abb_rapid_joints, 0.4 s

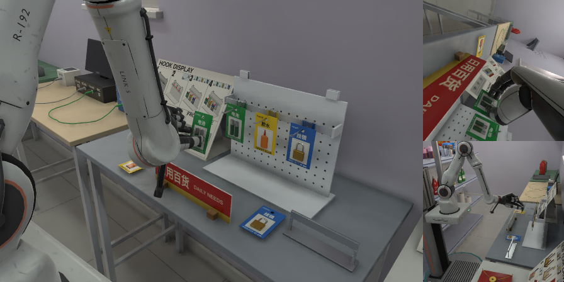R joints -10 26 138 -5 -71 -53, 642 168 157, 94 -10 -32, 11 99 -1, 27, tips 21 44 176, 33 91 177, 9 94 178, -15 61 80, -32 59 73. Torso joints 561. Base. Camera -4 -363 542, 73 53 -43, 59 -81 1
MoveAbsJ [-10.3,26.2,138.4,-4.8,-71.1,-52.7], vmax, fine, tool0;
g_MoveTo 26.8;
Set_thumb [21.2,44.4,175.6];
Set_index [33.3,90.7,177.3];
Set_middle [9.0,94.3,177.7];
Set_ring [-14.7,61.0,80.3];
Set_little [-31.5,59.4,72.7];
Set_torso [560.6];
Set_base [0.0,0.0,0.0];

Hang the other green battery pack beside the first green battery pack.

MoveAbsJ [-4.8,33.9,138.5,2.2,-92.8,-54.7], vmax, fine, tool0;
g_MoveTo 12.3;
Set_thumb [23.2,56.2,172.6];
Set_index [32.8,87.0,176.3];
Set_middle [9.1,87.2,175.0];
Set_ring [-15.0,61.0,80.6];
Set_little [-30.9,59.5,72.7];
Set_base [0.1,0.1,0.0];
